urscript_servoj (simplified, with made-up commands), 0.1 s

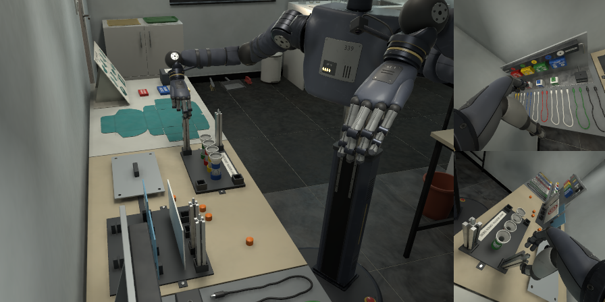R joints -38 53 48 86 99 -92 -91, 262 -568 995, 0 1 -100, 47 88 1, 35, tips 15 21 124, 24 72 125, 6 72 125, -10 40 66, -22 39 59. L joints 99 58 -72 92 75 -84 33, 599 329 1325, 0 0 -100, -100 0 0, 96, tips 15 12 123, 21 -106 124, 4 -106 125, -13 -107 122, -28 -104 102. Torso joints 850. Base. Camera 1203 595 1638, -63 -62 -48, -70 71 1
right: servoj([-0.6711, 0.9302, 0.8298, 1.4939, 1.7359, -1.5982, -1.5884])
right: rq_move(161)
right: set_thumb([0.015, 0.021, 0.124])
right: set_index([0.024, 0.072, 0.125])
right: set_middle([0.006, 0.072, 0.125])
right: set_ring([-0.010, 0.040, 0.066])
right: set_little([-0.022, 0.039, 0.059])
left: servoj([1.7294, 1.0116, -1.2615, 1.6091, 1.3142, -1.4724, 0.5715])
left: rq_move(0)
left: set_thumb([0.015, 0.012, 0.123])
left: set_index([0.021, -0.106, 0.124])
left: set_middle([0.004, -0.106, 0.125])
left: set_ring([-0.013, -0.107, 0.122])
left: set_little([-0.028, -0.104, 0.102])
set_torso([0.850])
set_base([0.000, 0.000, 0.0000])

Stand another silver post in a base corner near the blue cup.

right: servoj([-0.7018, 0.9548, 0.8867, 1.5658, 1.7674, -1.6194, -1.5047])
right: rq_move(159)
right: set_little([-0.021, 0.039, 0.059])
left: servoj([1.7305, 1.0094, -1.2615, 1.6057, 1.3144, -1.4734, 0.5700])
set_torso([0.849])
set_base([0.000, 0.000, -0.0005])
